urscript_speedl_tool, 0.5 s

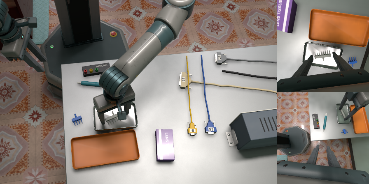R -277 888 554, 30 95 -1, -7 1 -100, 32. L -17 1002 413, 0 100 0, -90 0 -44, 85. Camera 1020, 6 89 46, 100 -7 0

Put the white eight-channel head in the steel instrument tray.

speedl(in_tool([0.000, 0.000, 0.000, 0.00, 0.00, 0.00]), a=5) # right
rq_move(190) # right
speedl(in_tool([0.001, 0.001, -0.169, 0.00, 0.00, 0.00]), a=5) # left
rq_move(86) # left
